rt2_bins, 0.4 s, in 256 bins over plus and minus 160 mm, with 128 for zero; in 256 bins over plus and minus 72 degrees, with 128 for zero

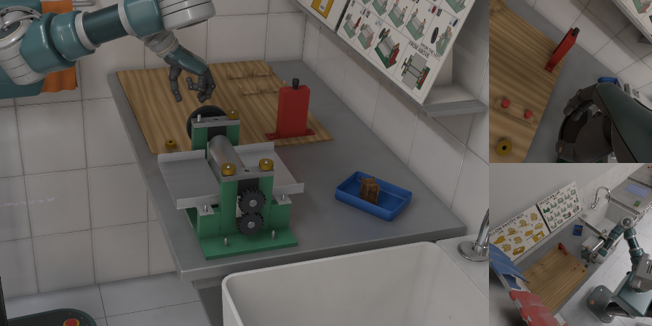R 438 -36 1023, 0 -1 -100, 99 -15 0, 38, tips 15 20 124, 24 73 125, 6 73 125, -10 40 66, -22 39 60. Base. Camera -18 -1477 1739, 33 79 -51, 93 -36 6

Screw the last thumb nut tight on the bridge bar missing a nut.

0 109 161 64 128 127 190 154 128 128 128 128 128 128 128 128 128 128 128 128 128 128 128 128 128 128
